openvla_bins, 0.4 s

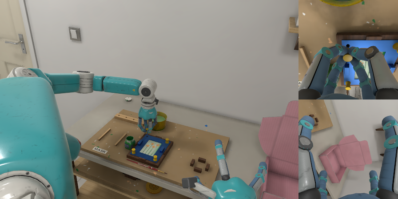R 173 162 562, 22 -26 94, 91 -29 -29, 126, tips 0 -73 123, 72 0 123, 0 72 123, -72 0 123. L -8 140 1200, -1 88 48, 95 -15 29, 7, tips 0 9 122, 10 0 123, 0 -12 122, -11 0 123. Base. Camera 771, 1 -88 -48

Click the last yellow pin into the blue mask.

128 128 128 128 128 128 255 128 128 128 128 128 128 128 128 128 128 128 128 128 130 130 128 128 128 0 128 129 129 127 127 128 128 128 128 128 127 128 128 128 128
